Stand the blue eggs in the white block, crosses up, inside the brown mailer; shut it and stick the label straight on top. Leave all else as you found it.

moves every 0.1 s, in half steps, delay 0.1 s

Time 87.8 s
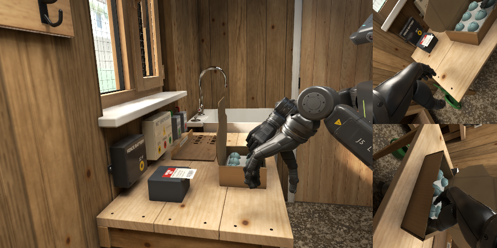C513 R563585492461582542437509423026t516518625i515573625m507544565r490542558l478541552e623555563 L549571393501599489576492435068t515495624i521413626m504412625r488411622l472406607e611566339

R467374490469544490500m500500506l500500503e459438460 L495486595497556506500t500489500i500511500m500512500r500512500l500514501
R459374489462556487500m500500506l500499503e456434449 L497490593499554506500t500490500i500510500m500510500r500510500l500511500
R460372487459560489500m500500505r500500502l500500503 L499496593501554506500t500493500i500506500m500505500r500505500l500509500
R464374485463558491500r500500502l500500502 L502504592502552509500t500498500i500503500m500503500r500503500l500504500
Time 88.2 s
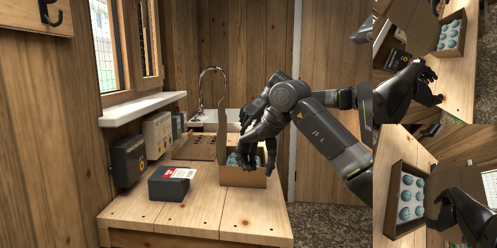C513 R557560489478592533417500444031t515515625i515578625m507544570r490541561l478541555e615542555 L547569413494599487542491410039t515481625i521427626m504427625r488426622l472422609e597568353

R466374486465558492500m500500502r500500502 L504510590504550509500t500499500i500503500r500501500l500503500
R466374486465558494500r500500502l501500501e482402442 L504516590506550511500t501490498i500507499m500504499
R458386486466558496500r500500502e501380451 L502518588508548512500t500499500i500500499m500501500
R428414493468558498500r500500502e504394444 L504522588510546512500i500498500m500499500
